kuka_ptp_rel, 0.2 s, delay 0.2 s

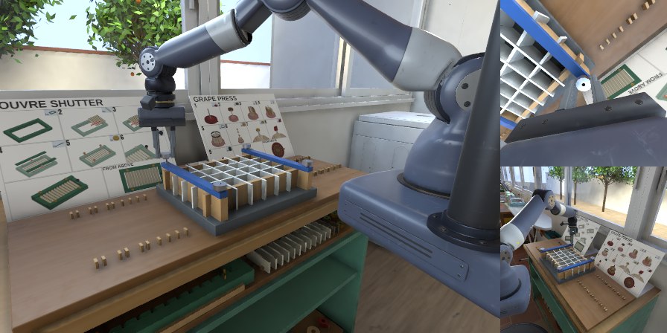R joints -45 65 42 0 72 -125, 511 443 132, 0 0 -100, 18 98 0, 26. Torso joints 513. Base. Camera -229 542 317, 87 -40 -29, -42 -91 2

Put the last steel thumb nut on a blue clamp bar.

PTP_REL {A1 0.01, A2 0.20, A3 0.27, A4 0.00, A5 -0.48, A6 -0.01}
GRIP(0.3)
